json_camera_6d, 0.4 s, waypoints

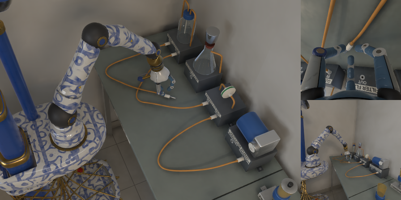R 67 -47 1742, 23 66 71, 30 -74 60, 26, tips 0 -22 145, 17 10 144, -18 10 144. Base. Camera 1440, 4 -57 -82
{"arm": {"position": [0.067, -0.047, 1.742], "rotation": [-0.926, -0.074, 0.371, 0.299, -0.744, 0.597], "gripper": 0.026, "thumb": [0.000, -0.022, 0.145], "index": [0.017, 0.010, 0.144], "middle": [-0.018, 0.010, 0.144]}, "base": [0.000, 0.000, 0.000]}

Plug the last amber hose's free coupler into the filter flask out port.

{"arm": {"position": [0.074, -0.029, 1.768], "rotation": [-0.930, -0.066, 0.362, 0.286, -0.748, 0.599], "gripper": 0.034, "thumb": [0.000, -0.025, 0.147], "index": [0.021, 0.012, 0.147], "middle": [-0.022, 0.013, 0.147]}, "base": [0.000, 0.000, 0.000]}
